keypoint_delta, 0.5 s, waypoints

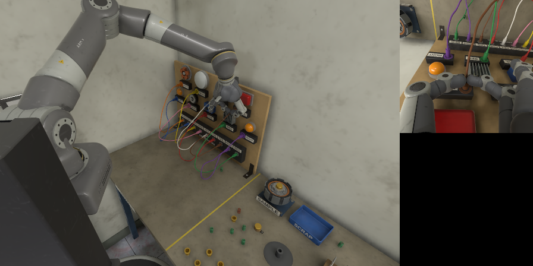R 138 476 831, 21 94 26, -72 -3 69, 0, tips 0 -13 157, 30 95 176, 0 11 160, -30 95 176. Base. Camera 798, 0 58 82, 100 0 0

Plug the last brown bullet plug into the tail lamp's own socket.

R484495483508499494494498507t500495501i500526484m500505500r500525485 B501500500
